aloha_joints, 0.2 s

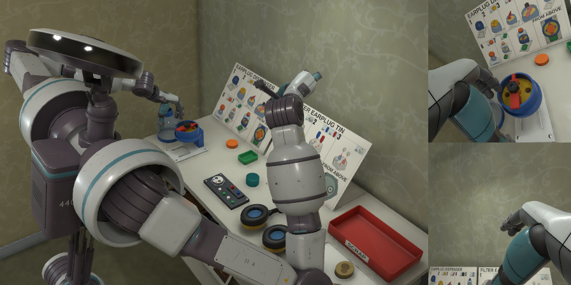R joints 56 35 -18 133 40 -71 71, 641 -70 560, 40 74 -55, 89 -15 43, 119, tips 21 -14 152, 30 130 154, 6 130 155. L joints 29 92 -35 120 46 -51 66, 555 517 182, 0 -1 -100, -96 -29 0, 91, tips 22 -4 153, 34 -117 155, 9 -113 155. Torso joints 535. Camera -253 -874 1193, 49 65 -58, 80 -60 0
[0.507, 1.599, -0.611, 2.101, 0.798, -0.882, 1.151, 0.77, 0.022, -0.004, 0.153, 0.034, -0.117, 0.155, 0.009, -0.113, 0.155, 0.980, 0.603, -0.310, 2.330, 0.702, -1.234, 1.232, 1.00, 0.021, -0.014, 0.152, 0.030, 0.130, 0.154, 0.006, 0.130, 0.155, 0.535]

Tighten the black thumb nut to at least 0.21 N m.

[0.532, 1.512, -0.583, 2.112, 0.720, -1.087, 1.303, 0.62, 0.022, -0.014, 0.153, 0.034, -0.107, 0.155, 0.009, -0.102, 0.155, 0.980, 0.603, -0.310, 2.330, 0.702, -1.233, 1.232, 1.00, 0.021, -0.014, 0.152, 0.030, 0.130, 0.154, 0.006, 0.130, 0.155, 0.535]
